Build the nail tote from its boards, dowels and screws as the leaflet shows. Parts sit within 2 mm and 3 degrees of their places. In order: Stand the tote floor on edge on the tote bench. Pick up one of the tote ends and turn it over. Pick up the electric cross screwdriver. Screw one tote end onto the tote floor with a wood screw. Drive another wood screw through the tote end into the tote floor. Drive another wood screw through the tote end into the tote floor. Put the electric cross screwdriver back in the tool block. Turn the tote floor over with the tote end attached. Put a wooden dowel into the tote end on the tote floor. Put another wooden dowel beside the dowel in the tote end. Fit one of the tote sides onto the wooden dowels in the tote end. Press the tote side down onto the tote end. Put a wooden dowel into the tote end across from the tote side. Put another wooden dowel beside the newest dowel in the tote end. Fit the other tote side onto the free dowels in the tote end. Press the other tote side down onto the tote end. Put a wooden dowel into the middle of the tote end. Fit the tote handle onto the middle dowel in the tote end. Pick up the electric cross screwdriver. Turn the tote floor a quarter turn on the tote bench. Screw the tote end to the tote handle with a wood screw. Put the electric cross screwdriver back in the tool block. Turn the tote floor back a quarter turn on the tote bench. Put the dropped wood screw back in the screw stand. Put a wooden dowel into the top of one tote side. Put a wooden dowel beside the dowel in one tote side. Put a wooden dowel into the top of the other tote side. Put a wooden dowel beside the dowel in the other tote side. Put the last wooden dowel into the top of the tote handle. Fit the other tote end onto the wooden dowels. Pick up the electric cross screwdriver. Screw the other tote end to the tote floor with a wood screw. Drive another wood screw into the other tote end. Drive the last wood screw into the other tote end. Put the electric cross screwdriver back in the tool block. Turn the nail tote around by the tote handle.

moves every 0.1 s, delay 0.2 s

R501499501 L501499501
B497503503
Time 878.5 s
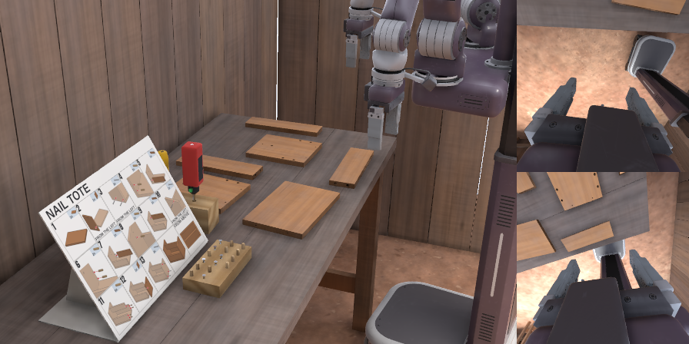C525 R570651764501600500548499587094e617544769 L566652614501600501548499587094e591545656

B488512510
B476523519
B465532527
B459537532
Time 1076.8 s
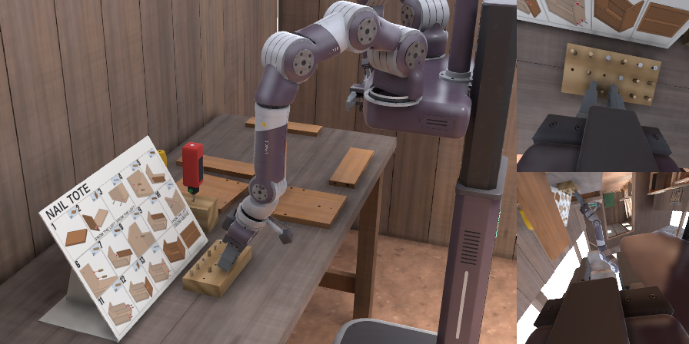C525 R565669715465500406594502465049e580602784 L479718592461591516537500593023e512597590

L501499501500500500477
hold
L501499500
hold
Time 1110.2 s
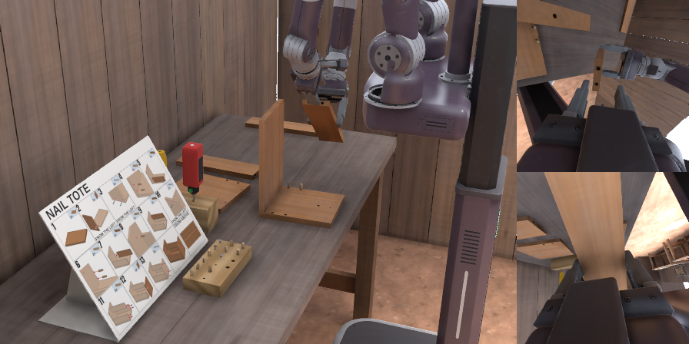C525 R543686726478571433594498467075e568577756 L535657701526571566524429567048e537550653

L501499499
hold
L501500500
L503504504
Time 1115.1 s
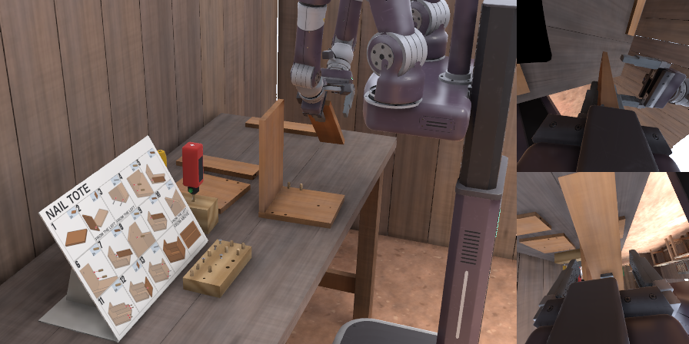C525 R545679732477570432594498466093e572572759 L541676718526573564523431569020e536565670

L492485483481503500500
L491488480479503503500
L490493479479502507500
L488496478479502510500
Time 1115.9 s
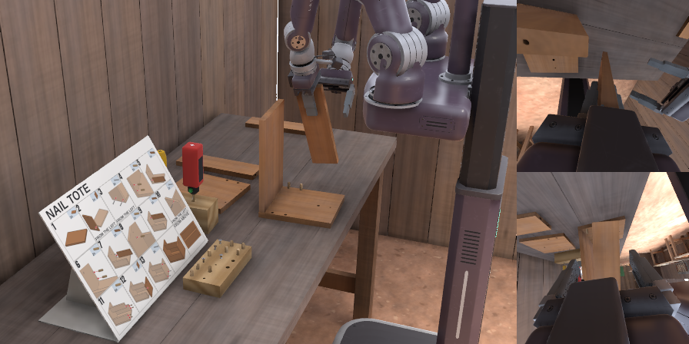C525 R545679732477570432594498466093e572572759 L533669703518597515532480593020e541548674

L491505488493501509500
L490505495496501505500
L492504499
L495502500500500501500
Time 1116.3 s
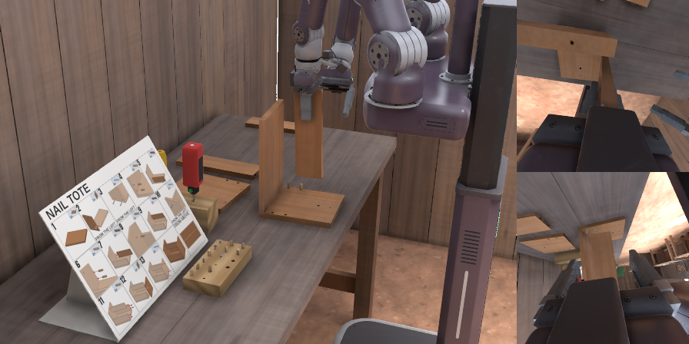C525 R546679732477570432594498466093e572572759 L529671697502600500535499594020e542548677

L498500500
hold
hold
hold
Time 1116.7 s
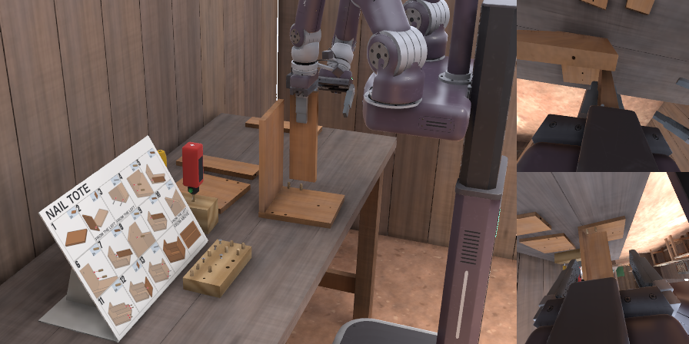C525 R545679732477570432594498466093e572572759 L527672697501600499535500594020e541549677

L497500499500499501500
L493501500500497502500
L491501501501496502500
L491501501501496502500
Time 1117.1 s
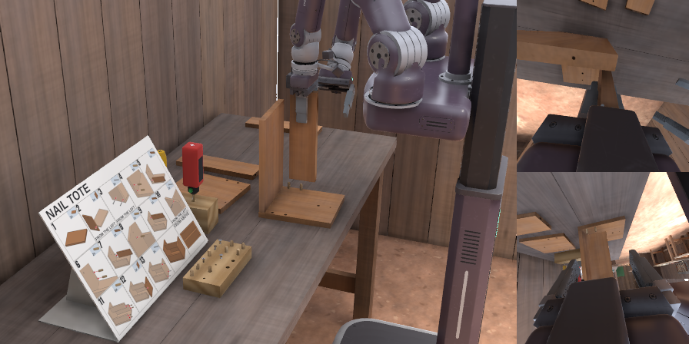C525 R546679732477570432594498466093e572572759 L526673697500600499534501594020e540550678

L494502500
L498503499500499501500
L500504499
L501504499
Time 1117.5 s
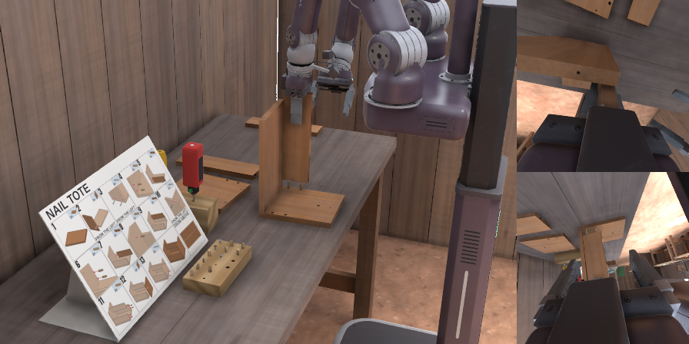C525 R545679732477570432594498466093e572572759 L522674698498600500530501595020e539551678

L500504499
L500504499
hold
hold
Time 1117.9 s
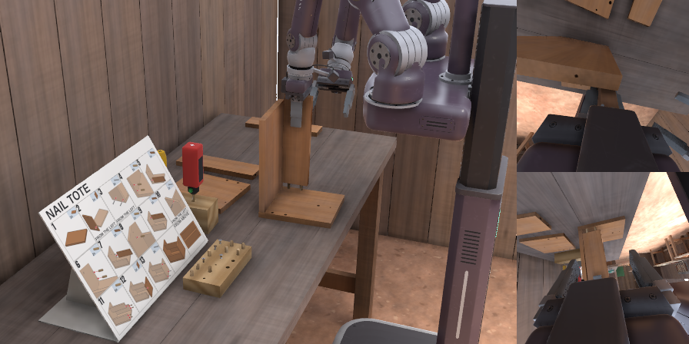C525 R546679732477570432594498466093e572572759 L523676698498600500530501595020e538553679

hold
L501501498
L501504498
L501507498
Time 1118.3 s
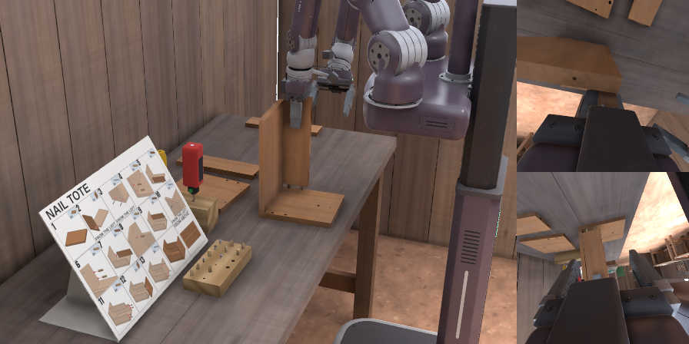C525 R546679732477569432594498466093e572572759 L522676698498600500530501595020e538553679

L500508498
L500509498
R500499499 L500510498
L500510498500500500500
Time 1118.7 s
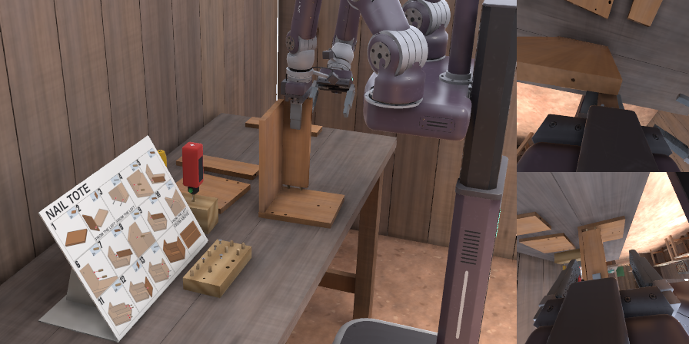C525 R546679732477570432594498466093e572572759 L522677698498600500530501595020e537554680

R500499499
L499510498
L499511498
hold
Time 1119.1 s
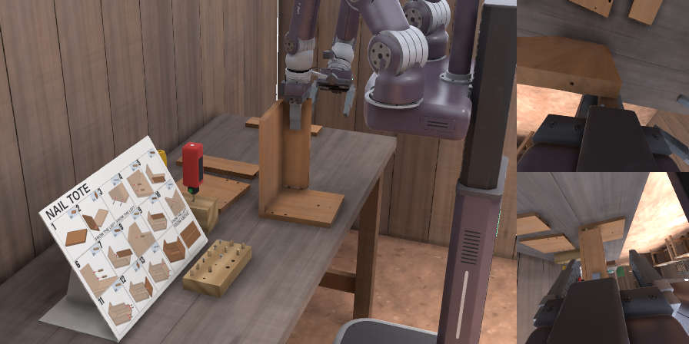C525 R546679731477570432594498466093e572572759 L522678698500600499530501595020e537554680

L500511498
hold
hold
R498498499500499501500 L500509498500499501500
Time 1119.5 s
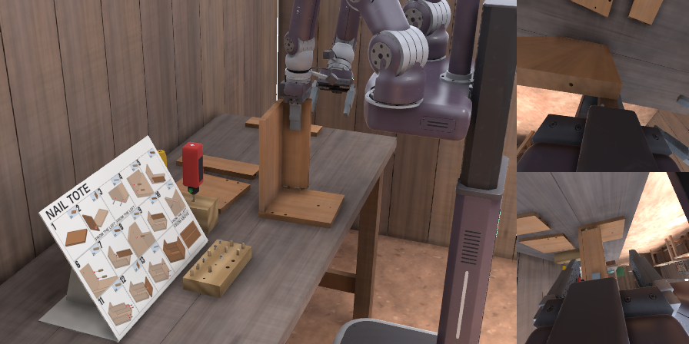C525 R546679731477570432594498466093e572572759 L522678698500600499531501595020e537555680

R497497497501497502495 L500507499500499500510
R497496496501496503500 L501505499
R497496495501495503490 L501501498500499500513
R495495494502494505500 L502491498
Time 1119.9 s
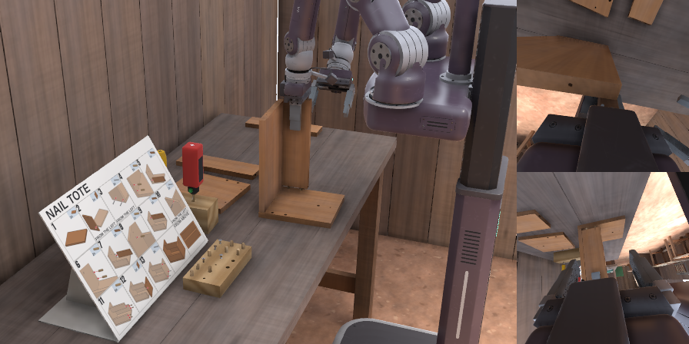C525 R545679731477570432595500469088e571572758 L522678698500600499530501595030e537555680

R494493492502492507493 L502477499
R494492490502490508500 L502460498
R494492490503490508493 L502451496500498499500
R493492490503490508500 L502455493499493497500
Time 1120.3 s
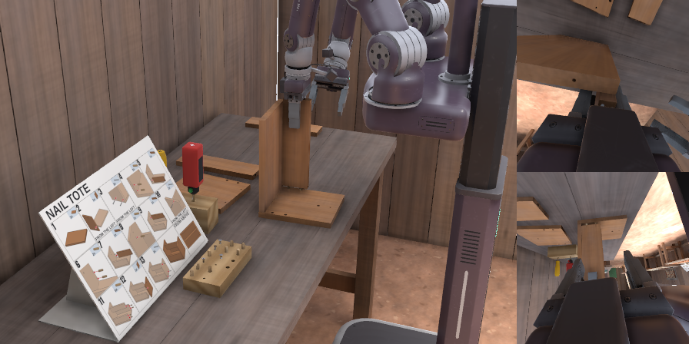C525 R543677728479569431597509478075e571570754 L522672698500600499530501596038e541548675

R492492490502489508492 L503465490498487495497
R491491490502489509500 L503479486497481493500
R491491490503489509492 L504490483497476491495
R492492489503489509500 L505496482497473490500
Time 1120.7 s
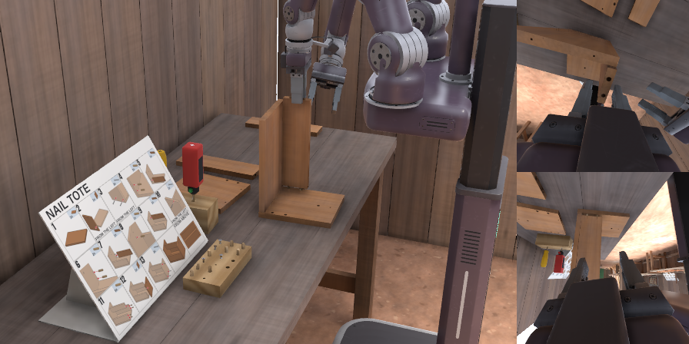C525 R540674724481569430598520494060e569568750 L523655696505600498517501599035e546540666

R492492489503489509492 L506497483497473490497
R493491490502489508500 L506497485496474491500
R493491490502489508492 L506497487496473491497
R492492490503489509500 L505498489497473491500
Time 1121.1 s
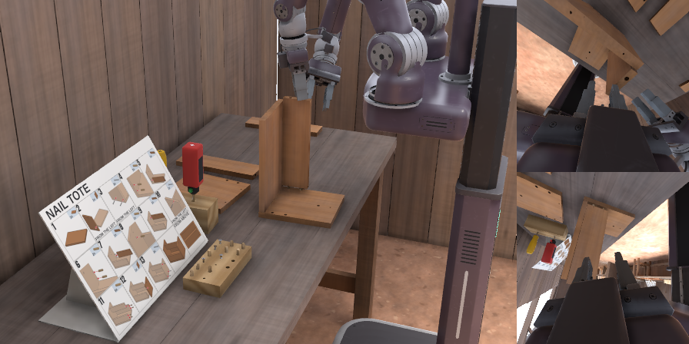C525 R536670720483570431594533511044e569566746 L525653689519598498480505598029e543539662

R492492490503489509493 L505499491497474491496
R492491490503489509500 L506499492497474490500
R492491490502489509492 L506499494497473490497
R492492490502489509500 L505499496497473491500
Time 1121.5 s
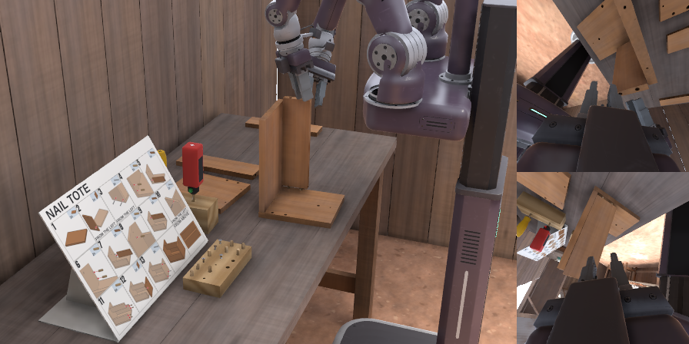C525 R532667716486571431586543527029e568564742 L527653685531595504445515582022e539540659

R493492490503489509493 L505499497497474491496
R493491490503489509500 L505500499497473491500
R492491490502489508495 L505500500497473491496
R492492490502489508500 L505500501497473491500
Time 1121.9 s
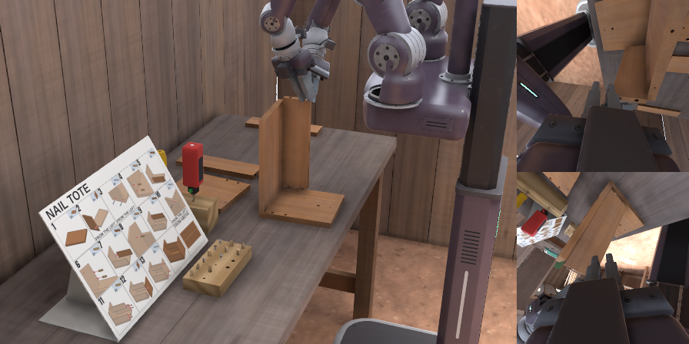C525 R529664712488572431574553542014e568562738 L529652683541590514421527555015e536541656

R492492491503489509500e497495494 L504500503497474491500
R492491491503489509500e497495494 L504500505497473491500
R493492490503489509493e498496494 L503501505497473491496
R493492490502489509500e499498493 L503501506497473491500
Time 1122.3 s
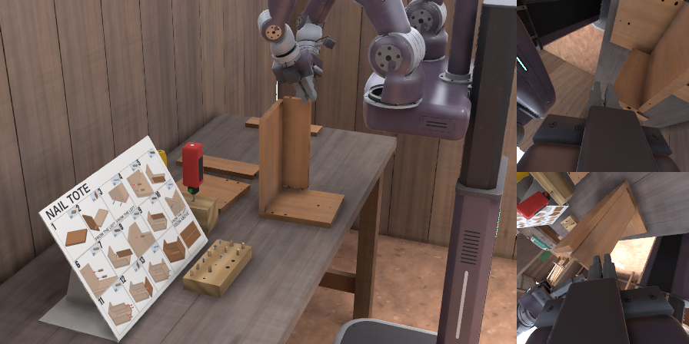C525 R525660708490573432559559555007e567560735 L531653685544585527411541519011e533541654

R492491491502489509500e499498494 L502500507497474491495
R492491491503489508500e496495494 L501500509497474491500e499501498
R493492490503489508500e494493494 L500500510498473491500e498503498
R493492491502489508500 L500500510498473491500e499502499
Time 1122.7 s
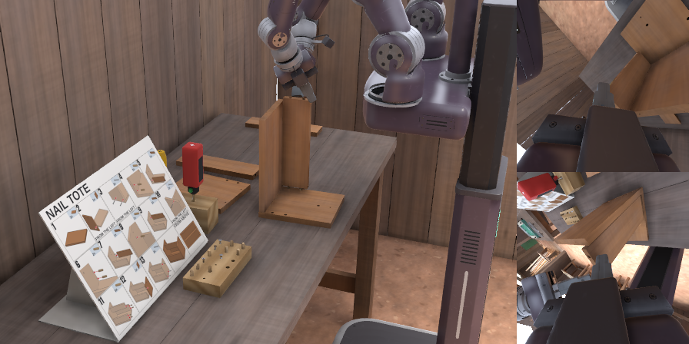C525 R522657704492574433541563565000e567559733 L531653688543581540417552482000e531542653

R493492491502490508500 L499499510497473491500e500501500
R493492492502491508500 L498499511497473491500e501500501
R494493492502491508500 L498499512497474491500e502499501
R495494494502493506500 L497498512498475492500
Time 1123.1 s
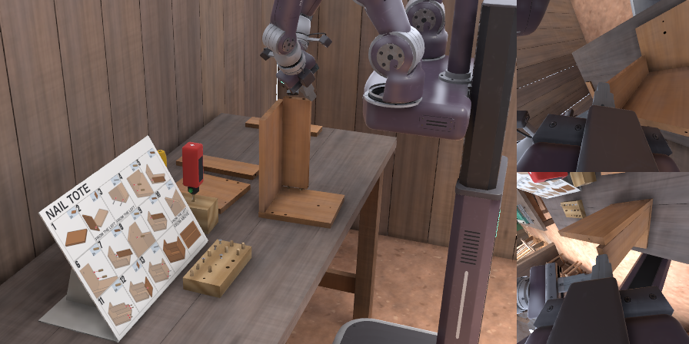C525 R518654701494576435523565573000e566557730 L530653692535578552438561450000e531542652

R497496496502495504500 L496497510498477493500
R498497497501496503500 L497497507498483494500
R498497497500496503500 L499498505499489496500
R499498498500498502500
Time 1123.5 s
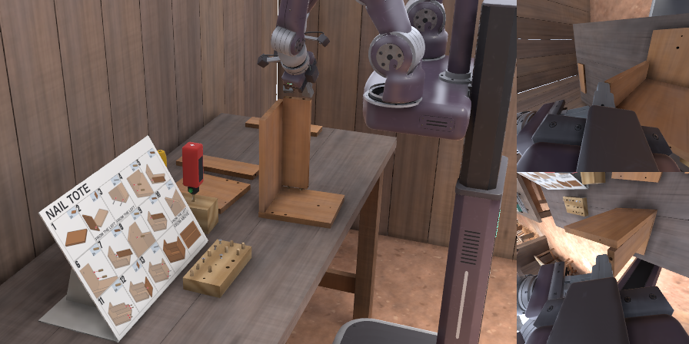C525 R516652698494577436511564576000e566557729 L529653697524577559466564431000e533542653

hold
L501499499500500500500
hold
hold
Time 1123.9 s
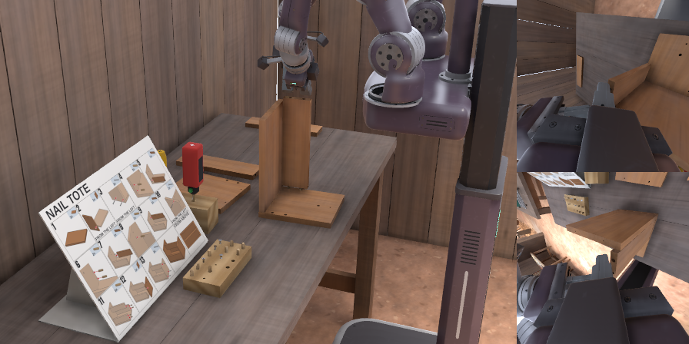C525 R516652698494577436508564576000e566557728 L528653697522577561473564428000e533542653

R501499500
hold
R501499501 L501500501
R502499501
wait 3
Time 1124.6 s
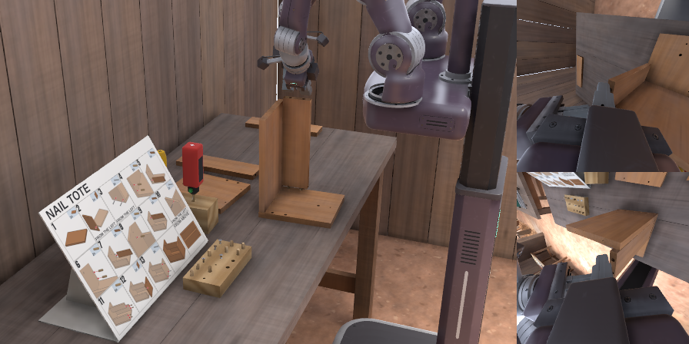C525 R516652698494577436508564576000e566556729 L528653698522577560473564428000e533542654

R501503500 L502502500
R501507500501500500500 L503505500
R501509500 L502507500
R501509500 L501507499
R501507500 L501506499
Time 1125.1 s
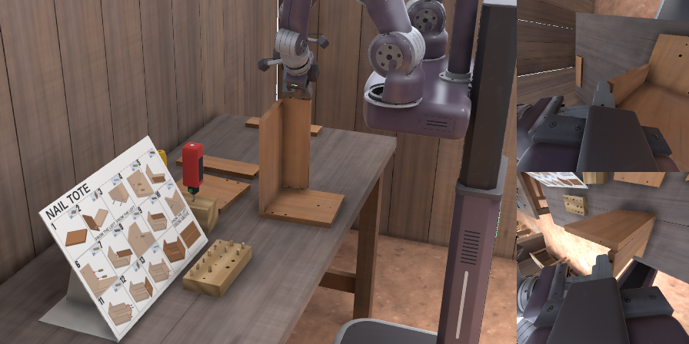C525 R516654698494577437508564577000e565558729 L529655698522577560473564428000e532543655

R501505500 L502505499
R501506500
L501505500
hold
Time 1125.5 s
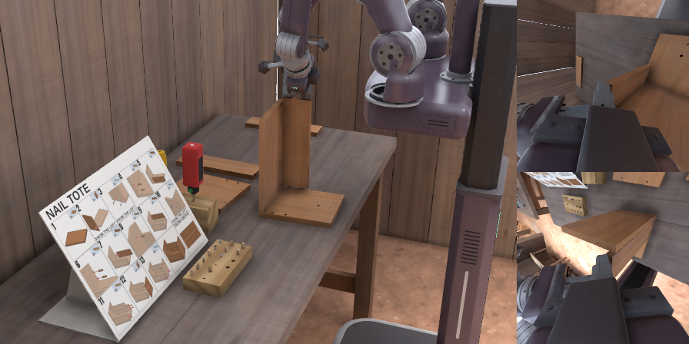C525 R516655698493577436507564576000e564559729 L529655698522576561473565429000e530544655

hold
hold
R501508500 L501507500
R501510500 L501509500
R501511500 L501509500
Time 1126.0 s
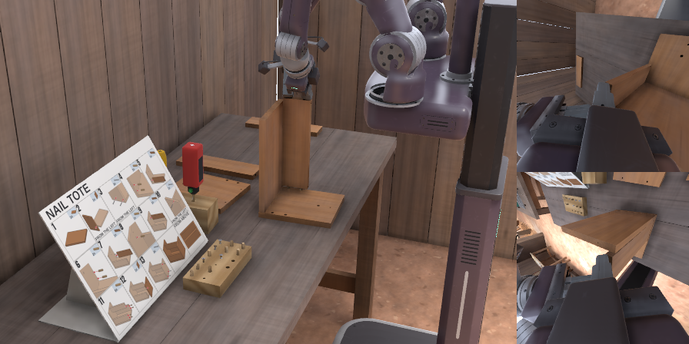C525 R516656698493577436507564576000e564559729 L529656698522576561473565429000e530545655

L501509500
R500511500 L501509500
R500511500 L500509500
R500512500 L501510500
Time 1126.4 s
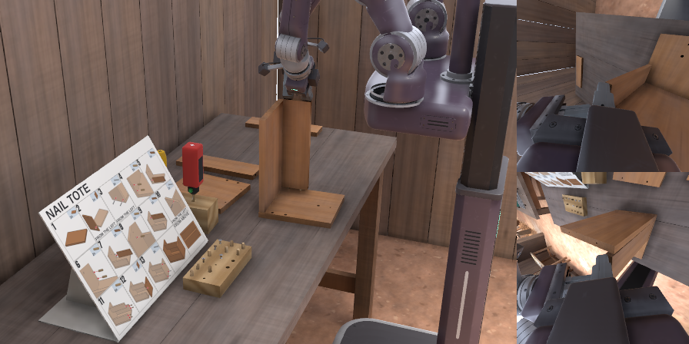C525 R516656698493576436507565576000e563560729 L529657698522576562473566429000e529545655

hold
R501512500 L501510500
hold
R500512500 L500510500
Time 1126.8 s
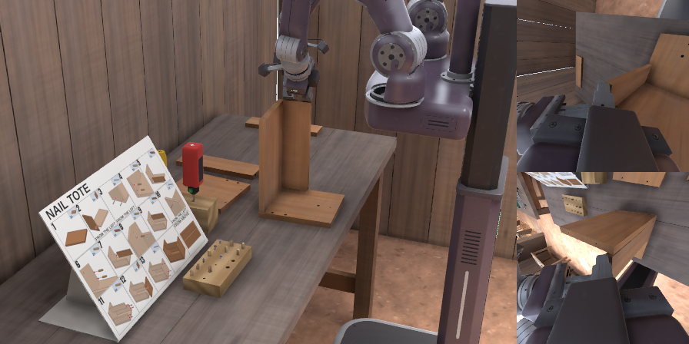C525 R516657698493576435507565576000e563560729 L529657698522575562473566430000e529546655

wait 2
L501510500
R502512499 L502510499
R504513499 L504510499
R505513499 L505511499
R505513498 L505511498
